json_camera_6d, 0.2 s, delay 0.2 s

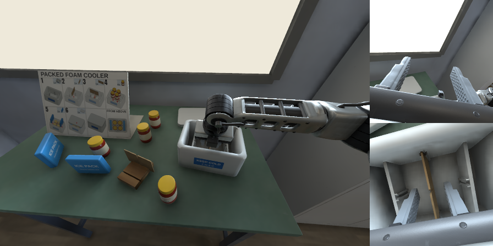R 96 77 469, 8 51 86, 98 13 -17, 43. L -109 -234 189, 66 -36 66, 75 30 -58, 70. Base. Camera 438, 0 -77 -64
{"right": {"position": [0.096, 0.077, 0.469], "rotation": [0.197, -0.850, 0.489, 0.977, 0.132, -0.165], "gripper": 0.043}, "left": {"position": [-0.109, -0.234, 0.189], "rotation": [-0.007, -0.883, -0.469, 0.754, 0.303, -0.583], "gripper": 0.070}, "base": [0.000, 0.000, 0.000]}

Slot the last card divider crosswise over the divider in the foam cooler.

{"right": {"position": [0.096, 0.074, 0.467], "rotation": [0.197, -0.849, 0.491, 0.978, 0.132, -0.165], "gripper": 0.068}, "left": {"position": [-0.110, -0.236, 0.187], "rotation": [-0.009, -0.887, -0.462, 0.759, 0.294, -0.580], "gripper": 0.027}, "base": [0.000, 0.000, 0.000]}
